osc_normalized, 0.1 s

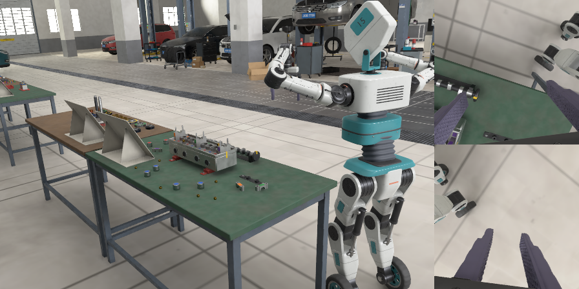R 347 -335 273, -1 0 -100, 71 -70 -1, 44. L 330 335 350, 0 0 -100, -71 -71 0, 128. Base. Camera -1443 1449 763, 89 -35 -30, -38 -92 -5

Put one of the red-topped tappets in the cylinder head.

[0.000, 0.000, 0.000, 0.000, 0.000, 0.000, 0.32, 0.000, 0.000, 0.000, 0.000, 0.000, 0.000, -1.00, 0.076, -0.002, 0.027]
